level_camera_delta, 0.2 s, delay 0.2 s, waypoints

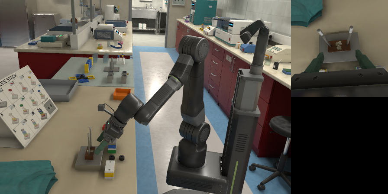R -166 590 934, -57 82 -3, -5 0 100, 84. Base. Camera 664, 2 37 93, 100 -4 0

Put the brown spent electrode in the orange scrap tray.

R468528499499500500500 B500499500
